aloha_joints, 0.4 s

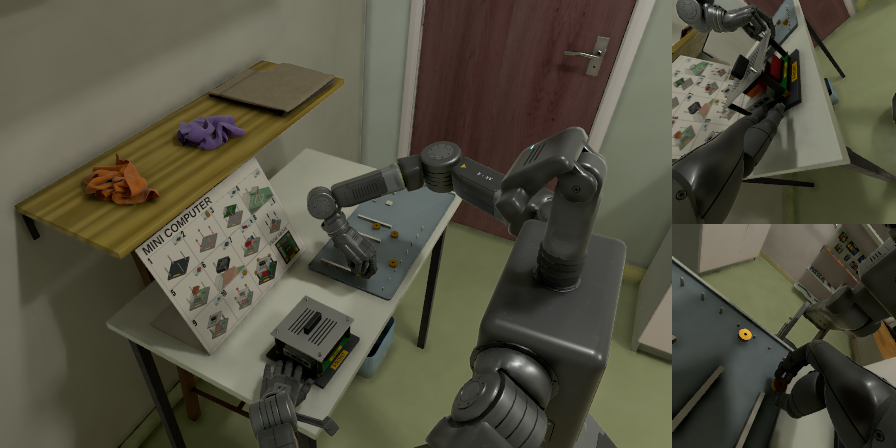R joints 89 31 -102 70 114 -104 -141, 455 -217 41, 0 0 -100, -100 -1 0, 16, tips 14 31 124, 24 62 126, 6 61 125, -10 40 60, -21 39 55. L joints 39 60 -54 114 72 -45 -31, 426 193 -10, 20 0 -98, -35 93 -7, 30, tips 55 -104 74, 27 -143 97, 4 -154 102, -18 -145 97, -40 -123 85. Torso joints 249. Base. Camera 43 653 990, 37 -67 -64, -87 -49 0
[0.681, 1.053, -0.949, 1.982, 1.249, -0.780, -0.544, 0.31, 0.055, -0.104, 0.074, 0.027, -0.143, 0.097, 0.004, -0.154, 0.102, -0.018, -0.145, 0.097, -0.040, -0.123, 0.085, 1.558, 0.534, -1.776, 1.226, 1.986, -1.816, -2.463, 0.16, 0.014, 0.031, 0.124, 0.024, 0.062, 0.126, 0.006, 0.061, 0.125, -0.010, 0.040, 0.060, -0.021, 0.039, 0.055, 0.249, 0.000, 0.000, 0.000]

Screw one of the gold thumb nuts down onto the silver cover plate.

[0.700, 1.030, -0.974, 1.971, 1.198, -0.854, -0.512, 0.16, 0.055, -0.104, 0.074, 0.027, -0.132, 0.108, 0.008, -0.140, 0.115, -0.018, -0.145, 0.097, -0.040, -0.122, 0.085, 1.567, 0.536, -1.769, 1.231, 1.991, -1.829, -2.456, 0.01, 0.016, 0.043, 0.121, 0.022, 0.054, 0.124, 0.006, 0.058, 0.124, -0.010, 0.041, 0.057, -0.021, 0.041, 0.052, 0.248, 0.000, 0.000, 0.000]
